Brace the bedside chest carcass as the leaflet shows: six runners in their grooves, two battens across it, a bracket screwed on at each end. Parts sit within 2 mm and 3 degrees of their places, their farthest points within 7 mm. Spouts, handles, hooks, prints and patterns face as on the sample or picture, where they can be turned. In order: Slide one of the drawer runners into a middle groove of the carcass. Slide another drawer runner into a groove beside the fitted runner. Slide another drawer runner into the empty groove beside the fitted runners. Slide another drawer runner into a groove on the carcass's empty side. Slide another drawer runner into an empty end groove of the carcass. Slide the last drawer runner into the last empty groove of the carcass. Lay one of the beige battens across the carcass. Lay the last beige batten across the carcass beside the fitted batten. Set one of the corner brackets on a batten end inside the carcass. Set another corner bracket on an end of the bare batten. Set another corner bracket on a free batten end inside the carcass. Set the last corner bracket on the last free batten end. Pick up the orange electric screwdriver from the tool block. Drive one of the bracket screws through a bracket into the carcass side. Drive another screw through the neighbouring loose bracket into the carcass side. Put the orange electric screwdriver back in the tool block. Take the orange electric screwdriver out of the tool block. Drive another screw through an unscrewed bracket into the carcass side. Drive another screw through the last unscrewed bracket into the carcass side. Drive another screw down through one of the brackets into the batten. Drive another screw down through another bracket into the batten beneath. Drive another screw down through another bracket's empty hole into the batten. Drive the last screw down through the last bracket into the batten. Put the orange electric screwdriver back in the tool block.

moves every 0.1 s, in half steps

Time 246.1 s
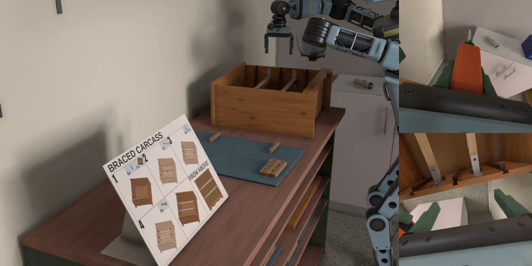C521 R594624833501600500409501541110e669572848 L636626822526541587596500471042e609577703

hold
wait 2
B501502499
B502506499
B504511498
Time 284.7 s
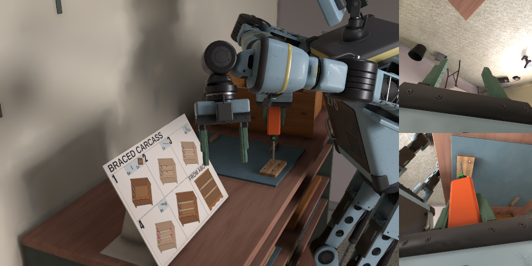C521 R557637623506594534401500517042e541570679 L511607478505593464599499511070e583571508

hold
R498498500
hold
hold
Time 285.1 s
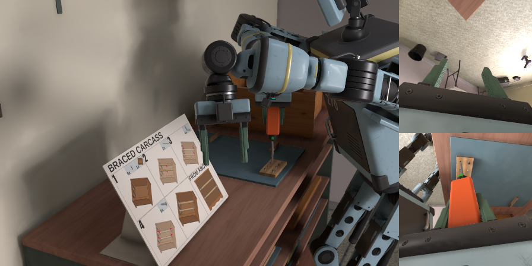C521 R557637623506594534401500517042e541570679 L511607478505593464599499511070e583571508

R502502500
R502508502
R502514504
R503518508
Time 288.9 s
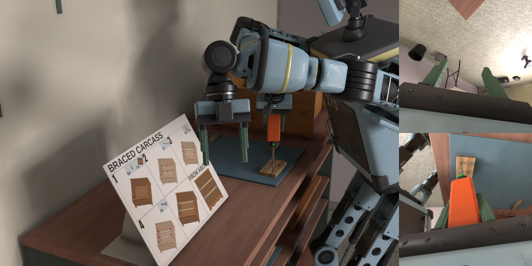C521 R558644625506594534401500517042e539572680 L511607478505593464599499511070e583571508

R500500500
hold
hold
hold
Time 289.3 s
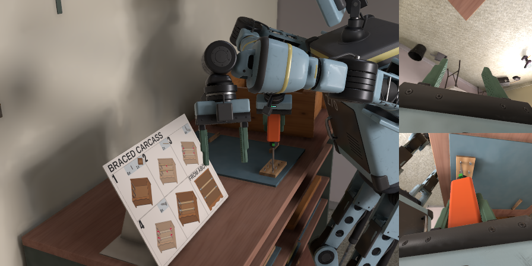C521 R558644625506594534401500517042e539573680 L511607478505593464599499511070e583571508

R500500500
hold
R500500500
hold
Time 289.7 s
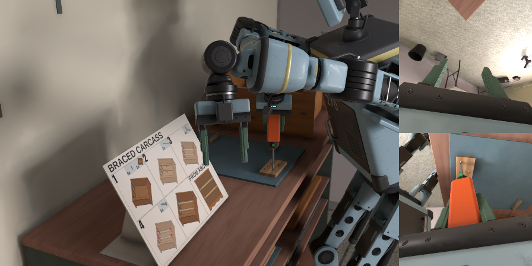C521 R558644625506594534401500517042e539573680 L511607478505593464599499511070e583571508

hold
hold
R500500500
hold
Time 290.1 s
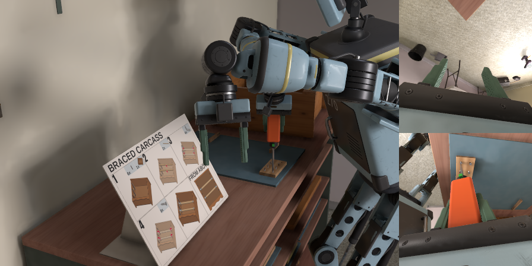C521 R558644625506594534401500517042e539573680 L511607478505593464599499511070e583571508

hold
R500496500
R500490500
R500478500
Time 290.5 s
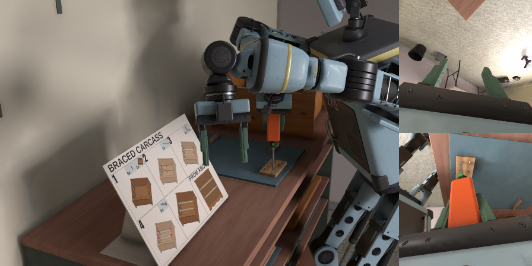C521 R558643625506594534401500517042e539572680 L511608478505593464599499511070e583571508

R500470500
R500464500
R500464498
R500478498
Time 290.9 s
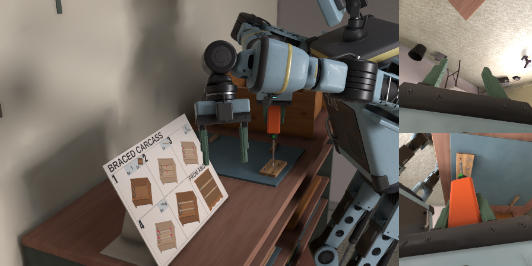C521 R558636625506594534401500517042e541569681 L511607478505593464599499511070e583571508

hold
hold
hold
R488496505492498497500
R471494511481494494500
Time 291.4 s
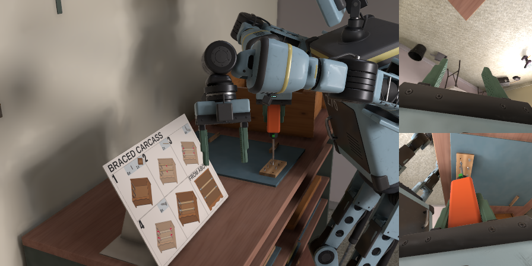C521 R557636625506595532401501516042e540569683 L511608477505593464599499511070e583571508

R446490519465490489500
R424486525448488485500e494540629
R405480531434484484500e506556652
R393476534424482485500e520572651
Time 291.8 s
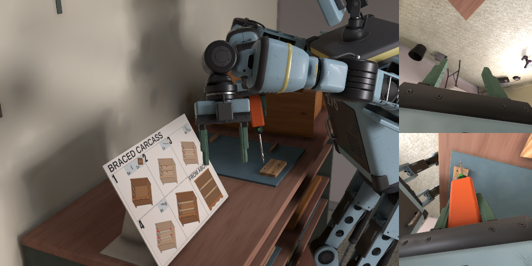C521 R541633630516599496401516503042e539578709 L511607478505593464599499511070e583571508

R387474539423482489500
R385470541421484493500
R383468541419486498500
R383468541422488501500
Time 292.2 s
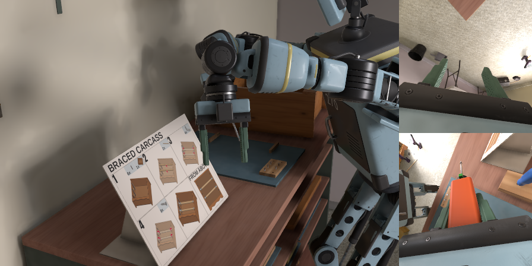C521 R517627639527578444404518479042e546597732 L511607478505593464599499511070e583571508

R393470540428490505500
R409472535436494506500
R434478524452496507500
R459486514470498505500
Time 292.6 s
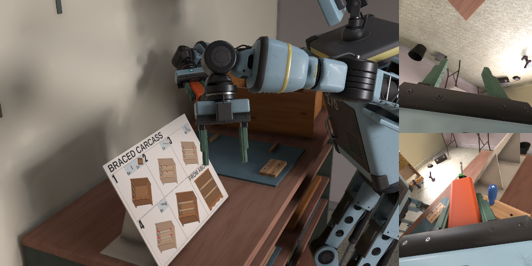C521 R496621647529545416405503469042e546609732 L511607478505593464599499511070e583571508

R482490506486500501500
R496496500496500500500
hold
hold
hold
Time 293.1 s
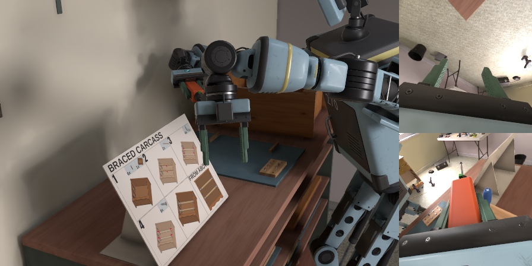C521 R494620648529540413405500469042e546610731 L511607478505593464599499511070e583571508

hold
R502496498
hold
hold
hold
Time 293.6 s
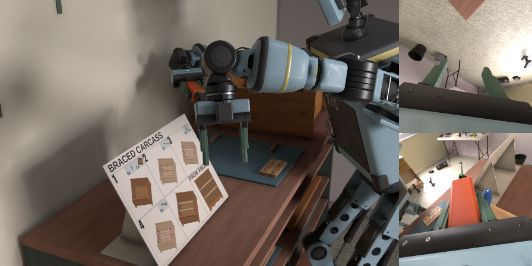C521 R494620648529540413405500469042e546610731 L511607478505593464599499511070e583571508

B499499497
B498496489
B496493478
R500498504498500500500 B493489466
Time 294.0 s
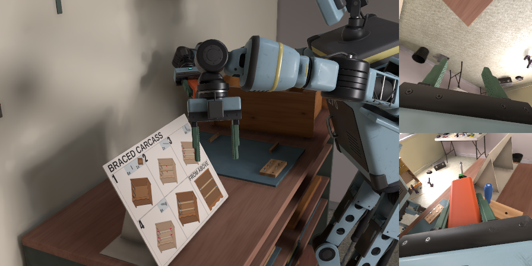C521 R496620656525540412404500473042e550610736 L505608486503593464600499507070e580571511

B491485456
B489482446
B487480438
B486478432
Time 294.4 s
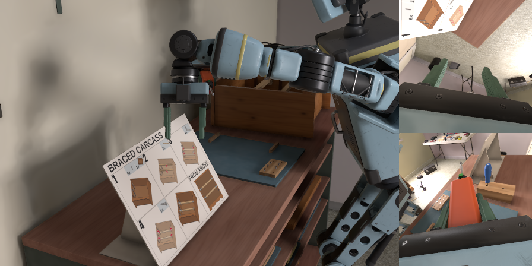C521 R507620689509540409400500490042e572610757 L486608520497593464599499489070e565571530

R502498502 B485476428
B484475425
B483475424
B483476425
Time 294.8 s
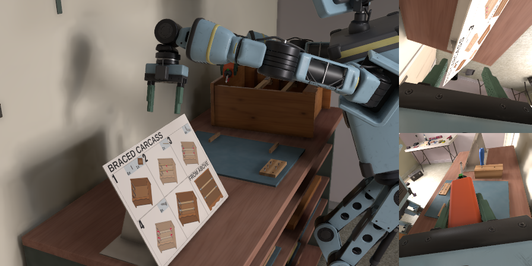C521 R530620730488540409401500513042e609610780 L471607570489593465594499467070e551571561

B484477428
B486478432
B488480438
B489483446
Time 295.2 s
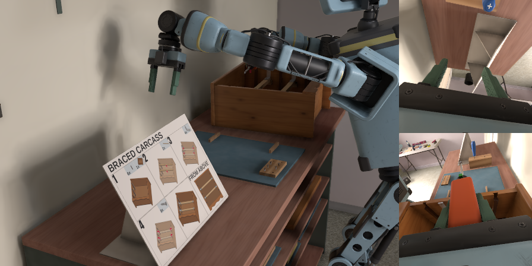C521 R558620760469540413406500533042e646610793 L468607615482593468586499448070e543571591

B491486455
B493489465
B495492477
B498496489
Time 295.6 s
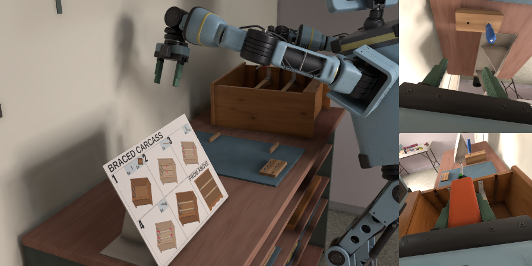C521 R573620771461540417409499542042e667610797 L469607635479593470580499440070e542571608

hold
hold
hold
hold
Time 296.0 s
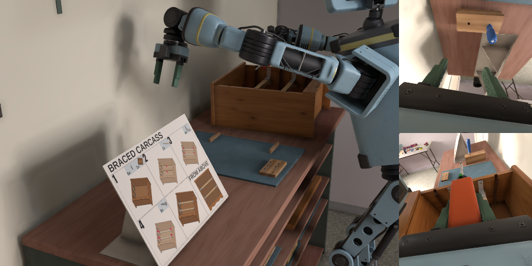C521 R572620771462540417409500542042e667610797 L469608635479593470580499440070e542571608

hold
hold
hold
R498500500 L502500500
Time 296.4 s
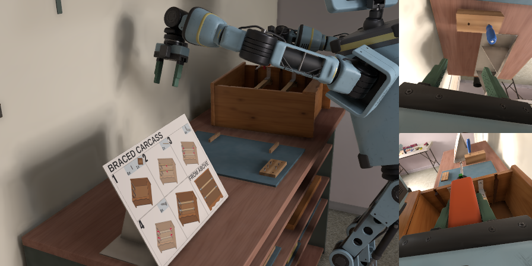C521 R572620771462540417409500542042e667610797 L469608635479593470580499440070e542571608

R497510508 L511504511
R492522521 L522508524502498498500
R484542540 L542514544506496497500
R475560553500498500500 L558518561508496497500
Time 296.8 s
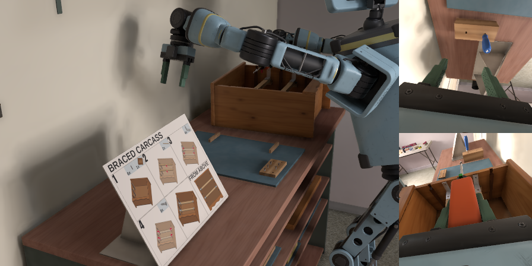C521 R570627778462539416409500541042e664612795 L476610643480594472581500442070e542571607

R472566549 L567522570508496495500
R474562539 L571522572508494495500
R476558526 L575524575510494495500
R479550510 L582526585511494493500
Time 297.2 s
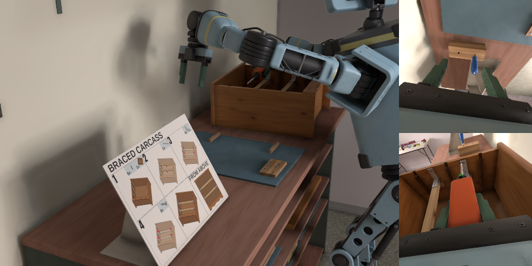C521 R564640785462539416409500541042e650614788 L492615659484596478584501445070e542572607

R484538498500498500500 L589528592511494493540e498496526
R489524493 L591528594512492495500
R495510492 L593528594512492495500
R500500496 L593526594511494493500
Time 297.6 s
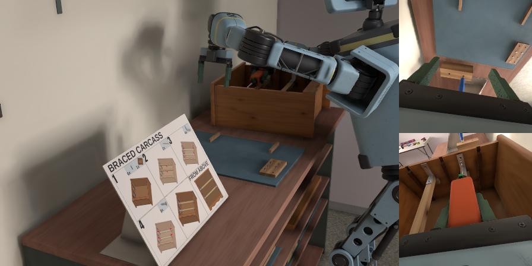C521 R562645784463539416408500540042e644616784 L512621680489598485586502450107e541572614

L591530594509494493500
L589530594509492493500
L591530594511492493500
L591528594511494493500e510506565
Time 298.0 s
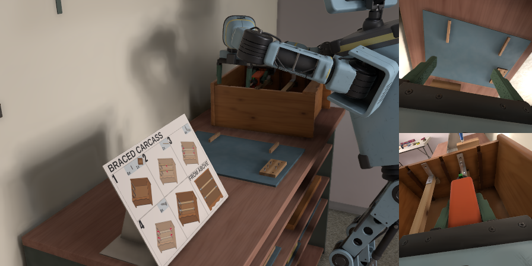C521 R562645784463539416408500540042e645616784 L532627701495600492589501455110e542575627

L589528592509494493500e515506569
L587530588509494493500e517510569
L576540577510494495500e514520563
L556542563508496497500e513520551
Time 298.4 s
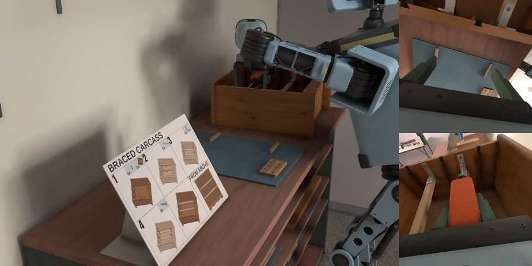C521 R562645784463539416408500540042e644616784 L550635719499600498591500459110e545577642

L538548543506496497500e510520539
L520548522e504520524
L509538509e499522510
L502524504e498516504
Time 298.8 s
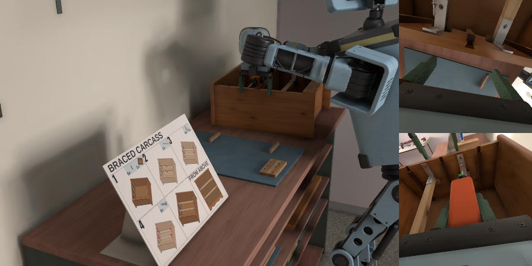C521 R562645784463539416408500540042e644616784 L554644724500600500592500460110e546582648

L500510502
hold
hold
L500500500
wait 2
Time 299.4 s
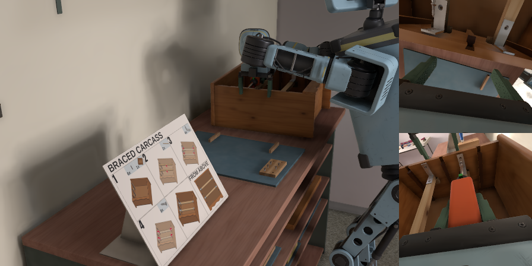C521 R562645784463539416408500540042e644616784 L554645724500600500592500460110e546582648

L502502504
L503506508
L503508514500500498500
L504508516
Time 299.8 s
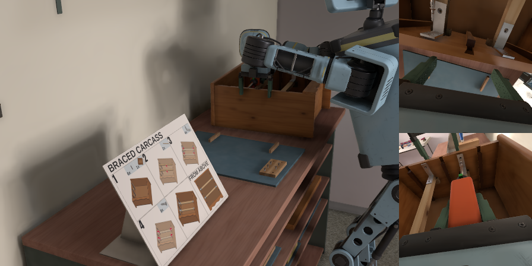C521 R562645784463539416408500540042e644616784 L554646726500600500592500460110e547583650

L506508518
L505506516
L503502510
L502500504
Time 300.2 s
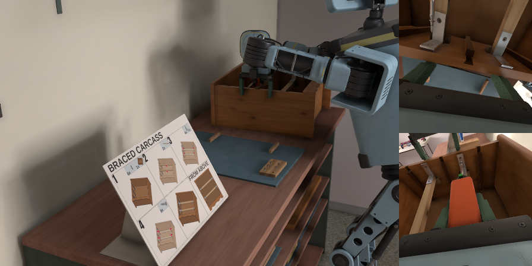C521 R562645784463539416408500540042e644616784 L555647729501600500592499460110e548584653

L502500502
hold
hold
L502500502
L502500504500500498500
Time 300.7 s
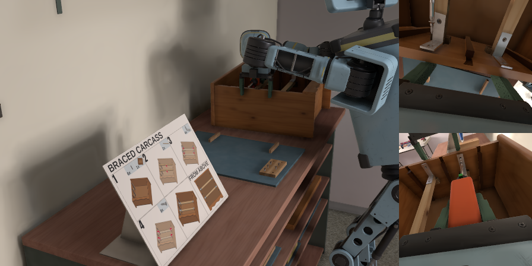C521 R562645784463539416408500540042e644616784 L555647730501600500592499460110e549584654

hold
hold
R498496498500500500500
R495494494502500500500
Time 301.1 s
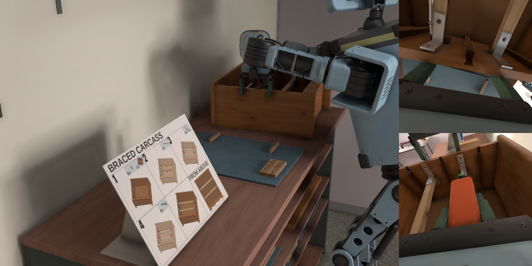C521 R562645783463540416408500540042e644616784 L555648730501600499592499460110e549585654

R493492489
R493492487
R493494487500498500500
R495494488
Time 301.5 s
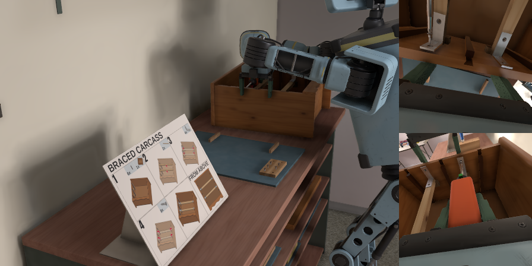C521 R560643780464541416408500539042e644616784 L555648730501600499592499460110e549585654

hold
R500500500
R500500500
R500498500500500500500
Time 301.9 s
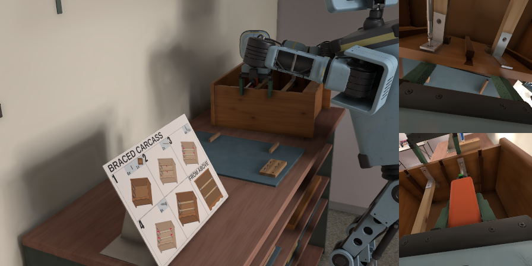C521 R560643779464541416408500539042e644616784 L555648730501600499592498460110e549585654

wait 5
R502500502
hold
hold
hold
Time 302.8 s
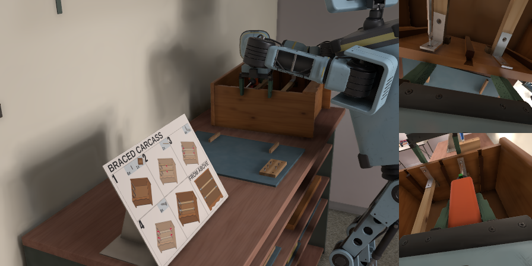C521 R560643780464541416408500539042e645616784 L555648730501600499592498460110e549585654

R500500498
R500500496
R500500496
R498500496
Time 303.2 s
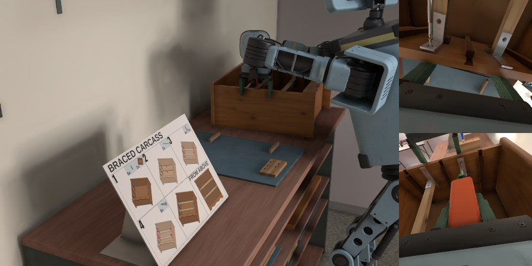C521 R560644779464541416408500539042e645616784 L555648730501600499592498460110e549585654

R497500494
R499500494
hold
R500498498500500500500
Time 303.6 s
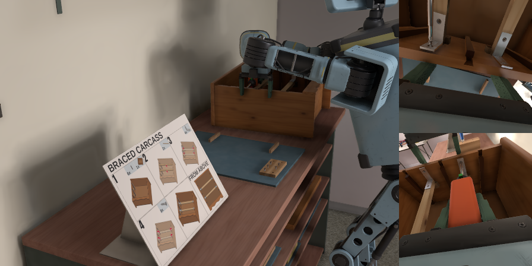C521 R559644778464541416408500539042e645616785 L555648730501600499592498460110e549585654

hold
hold
R500500498
hold
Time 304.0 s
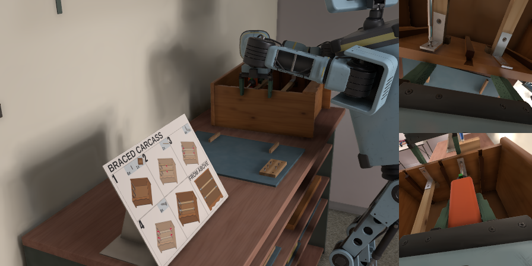C521 R559644778464541416408500539042e646616785 L555648730501600499592498460110e549585654

R497500494
R497500492
hold
hold
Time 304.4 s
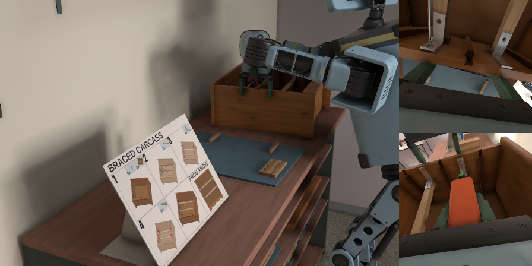C521 R559644778464541417408500540042e646616785 L555648730501600499592498460110e549585654

R497498492
hold
hold
hold
